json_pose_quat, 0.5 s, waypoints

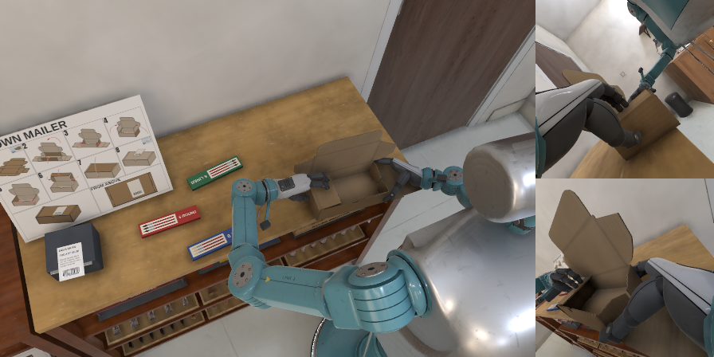R 412 -67 831, -3 97 -26, 100 3 1, 96, tips 15 -16 121, 21 111 120, 4 110 122. L 440 117 856, -5 -68 -73, 7 73 -68, 55, tips 15 -12 124, 21 -82 125, 4 -83 126. Base. Camera -40 516 1964, 45 -23 -87, -40 -91 3
{"right": {"position": [0.412, -0.067, 0.831], "rotation": [0.434, -0.550, -0.571, -0.427], "gripper": 0.096, "thumb": [0.015, -0.016, 0.121], "index": [0.021, 0.111, 0.120], "middle": [0.004, 0.110, 0.122]}, "left": {"position": [0.440, 0.117, 0.856], "rotation": [0.013, -0.042, -0.930, 0.365], "gripper": 0.055, "thumb": [0.015, -0.012, 0.124], "index": [0.021, -0.082, 0.125], "middle": [0.004, -0.083, 0.126]}, "base": [0.000, 0.000, 0.000]}

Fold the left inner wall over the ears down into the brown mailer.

{"right": {"position": [0.412, -0.066, 0.832], "rotation": [0.432, -0.549, -0.572, -0.430], "thumb": [0.016, -0.016, 0.121], "index": [0.021, 0.110, 0.119]}, "left": {"position": [0.444, 0.117, 0.848], "rotation": [0.015, -0.054, -0.960, 0.275], "gripper": 0.044, "thumb": [0.015, -0.020, 0.124], "index": [0.021, -0.077, 0.125], "middle": [0.004, -0.080, 0.125]}}
